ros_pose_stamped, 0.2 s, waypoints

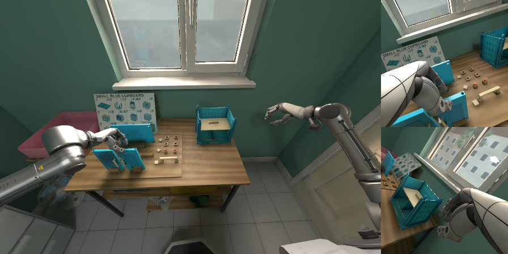R 612 -499 263, 36 23 -91, 76 49 42, 18, tips 16 33 134, 25 68 135, 6 68 136, -11 68 131. L 553 256 223, 3 -34 -94, -100 6 -5, 12, tips 15 -31 134, 16 -70 135, 7 -47 80, -11 -44 71. Base. Head -7 42. Camera 137 -11 696, 73 -9 -67, -12 -99 0
right_pose: {position: {x: 0.6125, y: -0.4992, z: 0.2628}, orientation: {x: 0.469, y: 0.856, z: 0.192, w: 0.103}}
right_gripper: {position: 0.0184}
right_thumb: {thumb_x: 0.0157, thumb_y: 0.0332, thumb_z: 0.1344}
right_index: {index_x: 0.0247, index_y: 0.0675, index_z: 0.1353}
right_middle: {middle_x: 0.0063, middle_y: 0.0681, middle_z: 0.1358}
right_ring: {ring_x: -0.0109, ring_y: 0.0679, ring_z: 0.1315}
left_pose: {position: {x: 0.5533, y: 0.2557, z: 0.2226}, orientation: {x: 0.670, y: -0.721, z: 0.137, w: 0.108}}
left_gripper: {position: 0.0118}
left_thumb: {thumb_x: 0.0153, thumb_y: -0.0308, thumb_z: 0.1343}
left_index: {index_x: 0.0162, index_y: -0.0705, index_z: 0.1353}
left_middle: {middle_x: 0.0072, middle_y: -0.0471, middle_z: 0.0799}
left_ring: {ring_x: -0.0106, ring_y: -0.0437, ring_z: 0.0715}
base: {forward: 0.0000, left: 0.0000, turn_left: 0.000}
head: {pan: -0.118, tilt: 0.738}

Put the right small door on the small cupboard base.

right_pose: {position: {x: 0.6129, y: -0.4998, z: 0.2636}, orientation: {x: 0.469, y: 0.856, z: 0.192, w: 0.103}}
right_gripper: {position: 0.0196}
right_thumb: {thumb_x: 0.0152, thumb_y: 0.0334, thumb_z: 0.1343}
right_middle: {middle_x: 0.0073, middle_y: 0.0680, middle_z: 0.1358}
right_ring: {ring_x: -0.0109, ring_y: 0.0681, ring_z: 0.1315}
left_pose: {position: {x: 0.5533, y: 0.2557, z: 0.1946}, orientation: {x: 0.670, y: -0.721, z: 0.137, w: 0.109}}
left_gripper: {position: 0.0061}
left_thumb: {thumb_x: 0.0163, thumb_y: -0.0358, thumb_z: 0.1343}
left_index: {index_x: 0.0172, index_y: -0.0664, index_z: 0.1353}
left_middle: {middle_x: 0.0071, middle_y: -0.0472, middle_z: 0.0794}
left_ring: {ring_x: -0.0106, ring_y: -0.0437, ring_z: 0.0716}
base: {forward: -0.0001, left: 0.0000, turn_left: 0.000}
